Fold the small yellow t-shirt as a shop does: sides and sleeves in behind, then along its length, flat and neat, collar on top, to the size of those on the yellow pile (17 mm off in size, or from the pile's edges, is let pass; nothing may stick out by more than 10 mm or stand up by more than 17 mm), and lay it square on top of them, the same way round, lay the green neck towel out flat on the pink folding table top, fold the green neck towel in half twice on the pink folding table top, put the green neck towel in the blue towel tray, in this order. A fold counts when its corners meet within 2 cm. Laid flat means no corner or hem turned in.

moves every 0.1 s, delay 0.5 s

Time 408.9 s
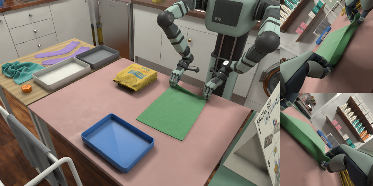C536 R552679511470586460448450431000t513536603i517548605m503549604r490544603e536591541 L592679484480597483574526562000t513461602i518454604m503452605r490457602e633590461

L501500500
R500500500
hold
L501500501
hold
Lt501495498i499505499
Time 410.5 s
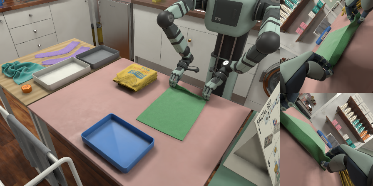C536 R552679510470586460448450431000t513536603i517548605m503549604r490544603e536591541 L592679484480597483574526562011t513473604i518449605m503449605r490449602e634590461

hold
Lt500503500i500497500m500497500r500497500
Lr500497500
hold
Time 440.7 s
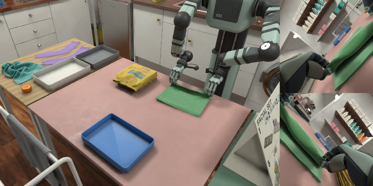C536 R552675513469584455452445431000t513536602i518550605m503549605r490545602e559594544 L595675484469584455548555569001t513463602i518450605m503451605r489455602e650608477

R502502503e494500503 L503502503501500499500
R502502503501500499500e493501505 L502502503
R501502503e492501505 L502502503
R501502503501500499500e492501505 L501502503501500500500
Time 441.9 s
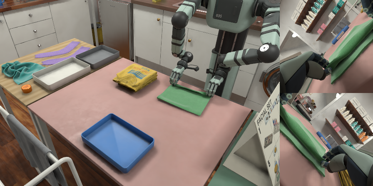C536 R554678515470585456452447430000t513536602i518550605m503549605r490545602e556594545 L597678486469585457548553570001t513463602i518450605m503451605r489455602e651611478

R501498502505500496500t501502499i500495498m500498499r500501500 L501498501505500496500t500497499i500506498m500502499r500499500
R501498502505499496500t500496501i500498499m500501500r500504500 L501498501505500496500t500504501i500501499m500499500r500495500
R502498501505499497500t500491502i500502500m500504500r500508500 L501498501505500496500t499509502i500498500m500497500r500493500
R502498501505500497500i500501500m501503500r500506500 L501498501505500497500t499509502
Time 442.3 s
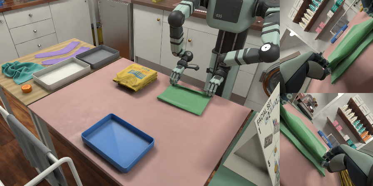C536 R554678515473588461450453428001t513536603i518550605m503549605r490545602e548593551 L597678486472588461550548572001t513464602i518450605m503451605r489455602e652609477

R502498501504500496500t500490501i500505500m501505500r500507500 L501498501505500497500t499511502i499496501m500496501r500494500
R501498501504499496500t500497500i500502500m500501500r500502500 L500497501505500496500t500505501i500498500r500497500
R501498501505499496500t500496500i500504500m500504500r500504500 L501497501505500496500t500505500i500496500m500496500r500495500
R501497501505500496500t500499500i500502500m500502500r500502500 L501498501505500497500t500501500i500499500m500499500r500499500
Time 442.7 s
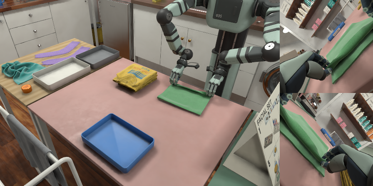C536 R554678515477592468448460424003t512533603i518550605m503549605r490547602e537594562 L597678487477592467552540575003t513466602i518450605m503450605r489452602e653608476

R502497501505500496500t500496500i500505500m500505500r500505500 L501498501505500497500t500504500i500496500m500496500r500496500
R501497501505500497500t500498500i500502500m500502500r500502500 L501497501505500496500t500501500i500498500m500498500r500499500
R501498501505500497500t500495500i500504500m500504500r500504500 L502498501505500496500t500505500i500495500m500495500r500495500
R500498502504500497500t500495500i500505500m500505500r500505500 L501498501505500497500t500505500i500495500m500495500r500495500
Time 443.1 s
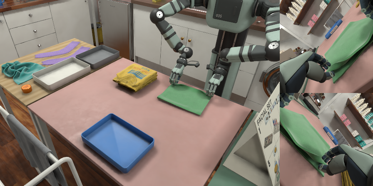C536 R555677515483595476446470421016t512525604i518553605m503553605r490554602e527599582 L597677487483595475554530578018t512476604i518446605m503446605r489445602e657607474

R499498502503500498500 L501497501m500496500
hold
hold
hold
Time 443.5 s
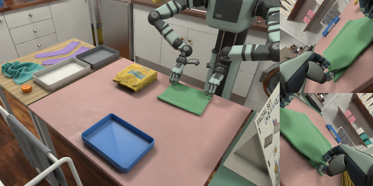C536 R555677516487598482444478420022t512522604i518557605m503557605r490557602e526605592 L598677487488598482556521580023t512478604i518443605m503443605r489443602e659607474

hold
hold
R501499500
R501499499
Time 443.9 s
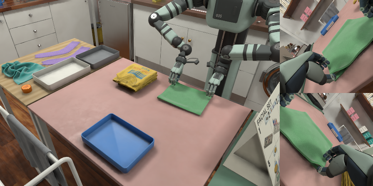C536 R555676516490599486444483419032t512517604i518562605m503562605r490562602e527610598 L598676487490598486556518581032t512483604i518438605m503438605r489438602e660607474

R501500500
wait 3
R505499506t500499500i500501500m500501500r500501500 L504499507i500499500m500499500r500499500
R508498511 L507498512e521530513
R507496508500500500500 L507495509501500499500
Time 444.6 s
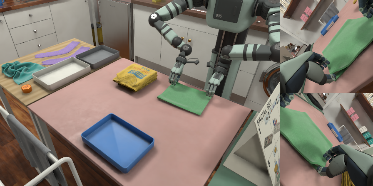C536 R555676516490598486444483419032t512517604i518562605m503562605r490562602e528610598 L598676487490598486556518581032t512483604i518438605m503438605r489438602e660607474

R505493504501500499500 L504491504501501499500
R503489500502500498500 L500488501502502499500
R500487498503499498500 L498485500502502498500e520530525
R497486499504500498500e519530510 L499484499503502498500e521541539
R497486499503500499500e521530503 L501485496502501498500e514538542
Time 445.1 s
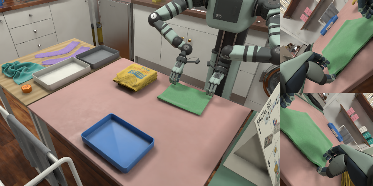C536 R556676518490598486444483419033t512517604i518562605m503563605r490563602e527608598 L599676490490598486556517581033t512483604i518438605m503438605r489437602e665614477

R496487498502500499500e521526498 L501487494501500499500e509529538
R497489497502500499500e519522491 L500489496501501499500e514517527
R496489497502499500500e517516486 L499489495501501498500e520509518
R495489496502499500500e512509483 L498488493501501499500e519504512
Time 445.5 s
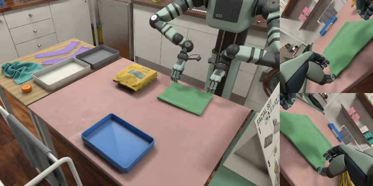C536 R557671518493599489444487418034t512517604i518563605m503563605r490563602e532618604 L599671491493599490559512580033t512483604i518437605m503437605r489437602e676631490

R495490496502499499500e506502481 L497487493501502500500e513502508
R494489494e494490480 L496487492500502499500e505503507
R492489493501498500500e481475482 L495488490500502499500e496504507
R491488493502498500500e480473486 L494489489e491504506
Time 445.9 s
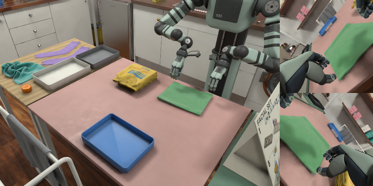C536 R556666517496600492444491418034t512517604i518563605m503563605r490563602e540628601 L599666489495600494561508579033t512483604i518437605m503437605r489437602e683641504

R491490493501498499500e487481492 L494490490500501500500e489502503
R494492494e492488497 L495492492500501500500e490501501
R498495498500499500500 L499496496e495501500
R500498500 Le498500499
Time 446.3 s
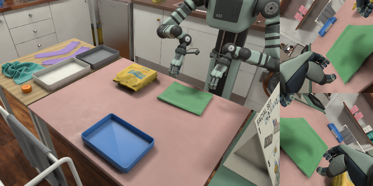C536 R553661515497600494445493417034t512517604i518563605m503563605r490563602e538624594 L597661486496600496562506578033t512483604i518437605m503437605r489437602e685643509

hold
hold
hold
R501499501 L500499501e499497495
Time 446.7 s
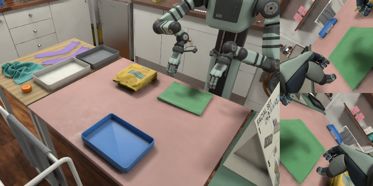C536 R550658512498600495447495415034t512517604i518563605m503563605r490563602e534618592 L594658482497600496564505577033t512483604i518437605m503437605r489437602e681644510

Le499496491
L500500501e499496491
Le498495491
Le496495490
